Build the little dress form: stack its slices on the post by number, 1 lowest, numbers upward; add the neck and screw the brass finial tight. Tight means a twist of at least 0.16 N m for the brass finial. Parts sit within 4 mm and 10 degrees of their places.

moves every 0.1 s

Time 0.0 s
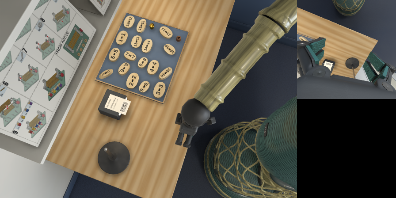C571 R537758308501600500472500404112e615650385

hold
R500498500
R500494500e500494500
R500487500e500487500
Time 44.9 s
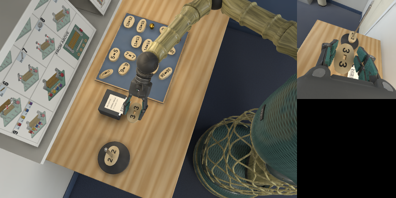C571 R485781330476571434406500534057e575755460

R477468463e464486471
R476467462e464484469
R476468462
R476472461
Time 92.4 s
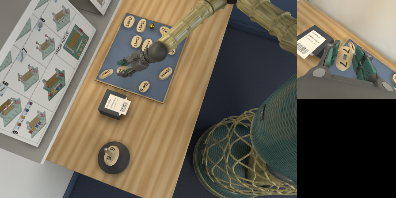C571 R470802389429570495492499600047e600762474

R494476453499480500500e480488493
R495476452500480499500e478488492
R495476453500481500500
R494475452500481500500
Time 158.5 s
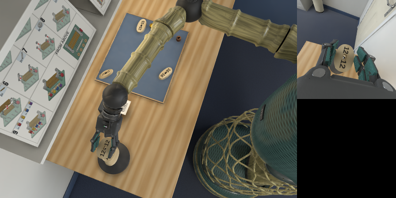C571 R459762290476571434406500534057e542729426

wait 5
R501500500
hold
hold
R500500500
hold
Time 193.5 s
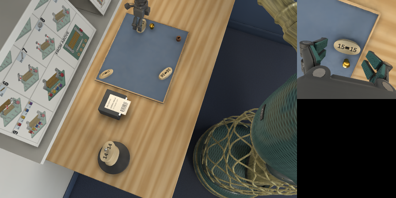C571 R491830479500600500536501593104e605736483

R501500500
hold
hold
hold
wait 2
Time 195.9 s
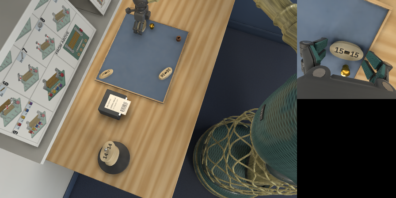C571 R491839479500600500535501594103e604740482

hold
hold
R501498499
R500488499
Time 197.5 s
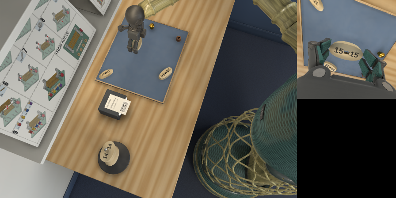C571 R485808429500600500535500594090e593729478

R494481447
R494480447
R494480447e474496483
R494480447
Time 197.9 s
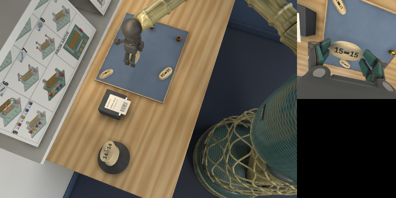C571 R483800406500600500535500594090e583726472

R494481448
R494480448
R494481447e471493476
R494481447e472495475
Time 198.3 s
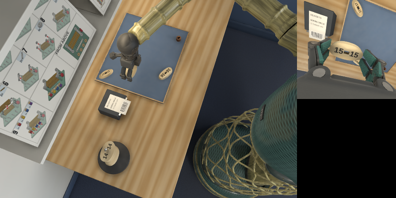C571 R480792384500600500535500594090e571722462

R494480448e472493474
R494479447e473491473
R495482447
R494481448
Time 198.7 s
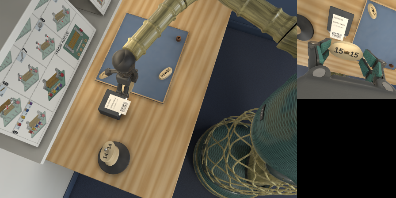C571 R478783361500600500535500594090e558718450

R494481448
R494480447e476492467
R495480447e475493463
R495481448e477493463
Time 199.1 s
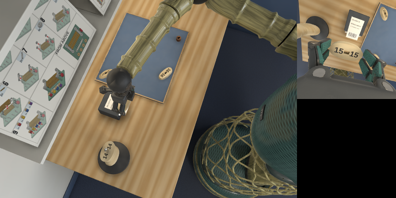C571 R475775339500600500535500594090e547714435

R494480448
R494481448499500501500
R494481447
R495485448
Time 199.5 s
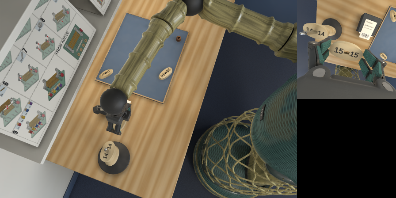C571 R472767316500600500535501594090e538710417

R495490449e483496456
R495496451e485500457
R495500455e488501461
R496501465e491502469
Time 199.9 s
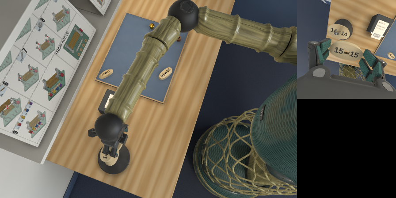C571 R470764295500600500535500594090e532708399

R498502476e494501478
R499502486
R499501491
R499500496
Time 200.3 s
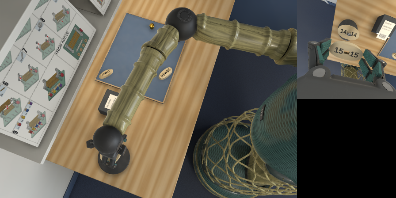C571 R469765288499600499535501594090e530709392

R500500497
hold
hold
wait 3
R500500501
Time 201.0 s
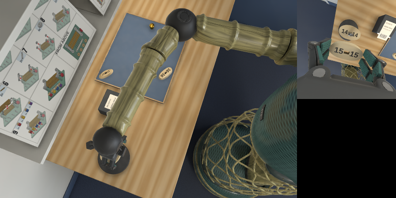C571 R469765287499600499535501594090e530709391

hold
hold
hold
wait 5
R490500503
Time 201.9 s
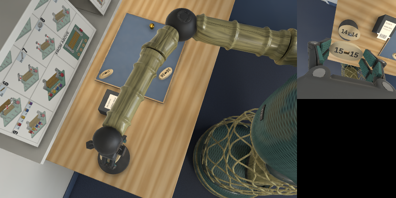C571 R469765287499600499535501594090e530709392

R480500507
R476502508500500499500
R478504507
R486507504
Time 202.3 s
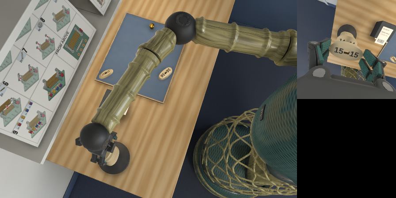C571 R459766290501600499535500594090e529710389

R496509501
R500510500
R501510500
R500510500
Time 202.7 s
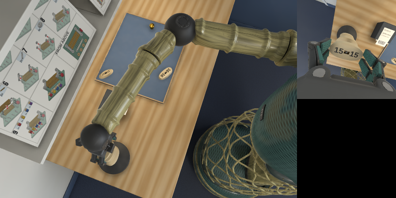C571 R459771290500600500535500594090e529712388

R500512500
R500519500
R500527500
R500525500e500516501
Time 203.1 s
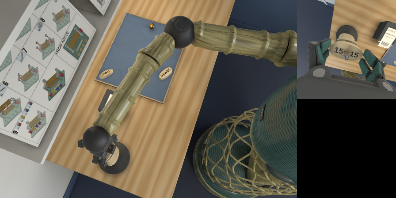C571 R459780291500600500535500594090e529716388

R500517500e500514501
R500509500e500506500
R500504500e499503500
R500502500e500502501
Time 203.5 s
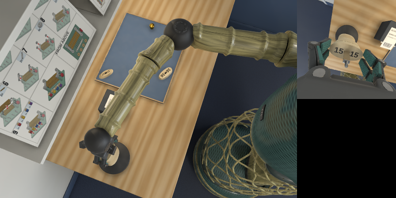C571 R459784290500600499535501594090e529719388

hold
hold
R500500500500500500510
R500500500500500500508
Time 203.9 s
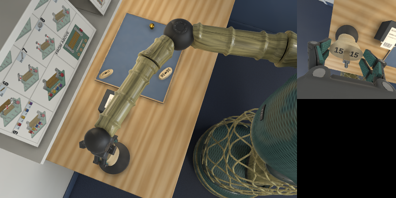C571 R459784291500600499535501594096e529720388

hold
hold
R501498500
R501490500
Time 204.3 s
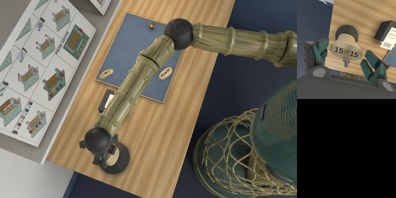C571 R459783291500600499535501594098e529720389

R500479500
R500466499
R500458499
R501463500
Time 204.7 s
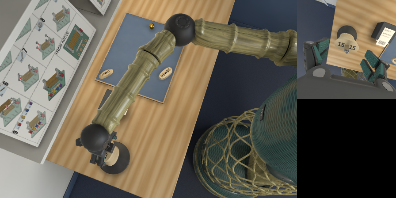C571 R459769290500600499535501594098e529712389

R500474500
R500488500
R500496500
hold
hold
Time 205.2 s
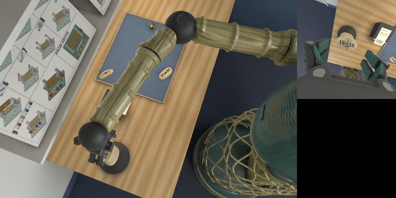C571 R459764290500600499535501594098e529708388

R506499510500500500505
R512500521
R519500534
R524502541500500500500e513502547
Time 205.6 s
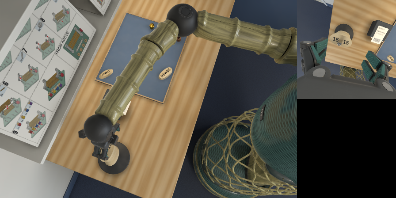C571 R463764299500600499535501594103e532708398

R526507544500502500500e516507551
R526513543500503499500e517509548
R525519542500504499500e518510545
R524525540501505499500e519511542
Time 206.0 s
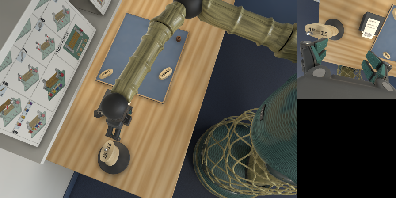C571 R474769317499600499538501592103e539711420

R524528539501505499500e520514540
R523527539500506499500e520514537
R523527539500506499500e522514537
R523527539500506499500e524515537
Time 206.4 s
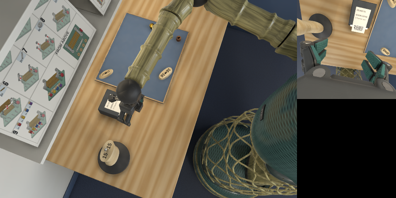C571 R485781334499600500546501589103e548717437

R524528538500506499500
R523528539500506499500
R523528539500505499500
R523527538501505500500
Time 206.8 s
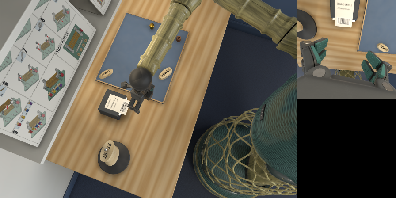C571 R495793351500600499554501584103e560722452

R523527539501506500500e530515530
R523527538500506499500
R523527539500506499500
R523526539500506500500
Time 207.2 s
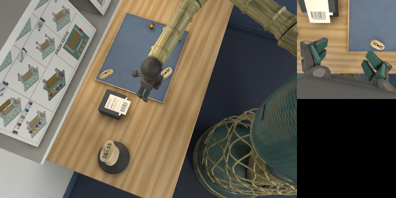C571 R505805368500600500561500579103e574728465

R523528538500505500500
R523527539501505500500e536513524
R523527538501506499500
R523527538500506499500
